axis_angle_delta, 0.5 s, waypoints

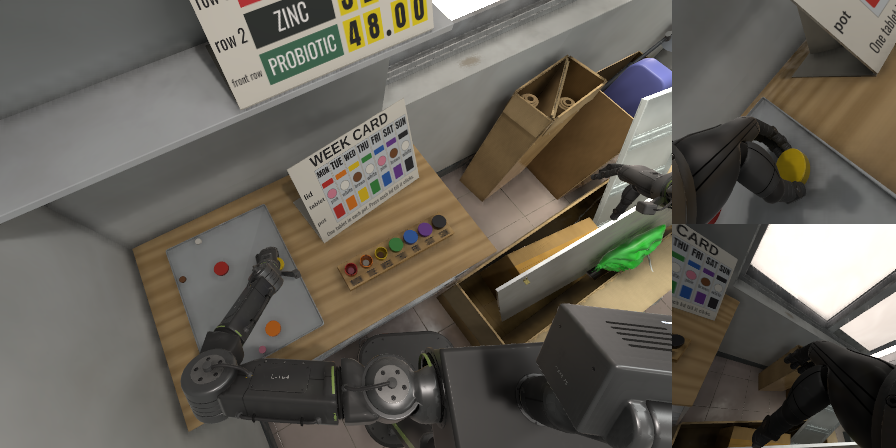R 420 -313 372, 0 0 -100, 100 0 0, 81, tips 13 -10 103, 18 89 104, 3 90 105, -11 90 102, -24 88 86. L 418 481 22, 0 0 -100, -98 -22 0, 39, tips 13 -11 105, 20 -62 106, 5 -63 105, -9 -34 52, -18 -33 46. Base. Camera 122 282 1009, 39 0 -92, -6 -100 -3

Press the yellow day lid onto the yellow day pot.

right position: -0.1 0.0 0.0; rotation: 0.98 -0.20 0.00 0.1; thumb: 0.0 0.0 0.0; index: 0.0 0.0 0.0
left position: 0.1 -9.0 4.9; rotation: 0.01 -0.01 -1.00 5.9; gripper: 2.4; thumb: 0.1 -1.6 -0.2; index: -0.1 0.8 -0.1; middle: 0.0 0.8 -0.2; ring: 0.0 0.0 -0.3; little: 0.0 0.0 -0.3
base: 0.0 0.0 0.0
